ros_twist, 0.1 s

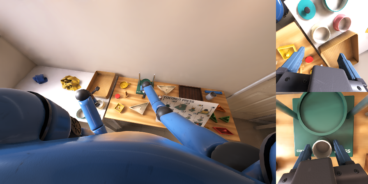R 624 18 50, 36 5 -93, 15 -99 0, 62. L 361 422 206, 26 19 -95, 57 76 30, 94. Base. Camera 97 11 913, 49 8 -87, 15 -99 0

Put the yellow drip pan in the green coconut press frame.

right_twist: {linear: {x: -0.003, y: 0.000, z: 0.097}, angular: {x: 0.00, y: 0.00, z: 0.00}}
right_gripper: {position: 0.062}
left_twist: {linear: {x: 0.000, y: 0.000, z: 0.000}, angular: {x: 0.00, y: 0.00, z: 0.00}}
left_gripper: {position: 0.094}
cmd_vel: {linear: {x: 0.000, y: 0.000}, angular: {z: 0.00}}
